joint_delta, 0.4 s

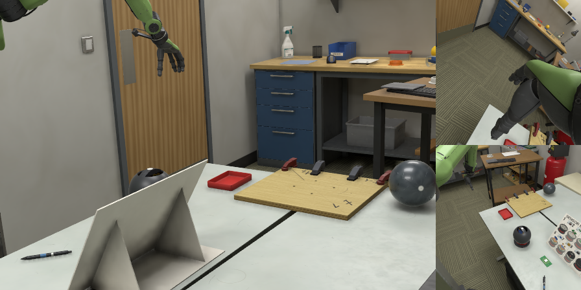R joints -53 129 86 4 129, 558 -454 1153, 0 0 -100, 100 0 0, 96, tips 15 -12 123, 21 106 124, 4 106 125, -13 107 122. Torso joints 904. Base. Camera -1333 -1762 1446, 84 49 -25, 49 -87 -5

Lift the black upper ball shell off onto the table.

R502495500501495500 B591490362
